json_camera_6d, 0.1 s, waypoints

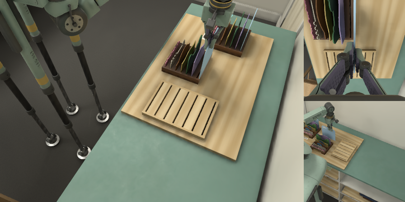R 199 -199 838, 0 57 82, 90 36 -26, 2. Base. Camera 794, 0 -57 -82
{"arm": {"position": [0.199, -0.199, 0.838], "rotation": [0.442, -0.737, 0.512, 0.897, 0.360, -0.255], "gripper": 0.002}, "base": [0.000, 0.000, 0.000]}

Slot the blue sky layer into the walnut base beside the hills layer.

{"arm": {"position": [0.201, -0.217, 0.864], "rotation": [0.448, -0.736, 0.508, 0.894, 0.368, -0.256], "gripper": 0.000}, "base": [0.000, 0.000, -0.001]}
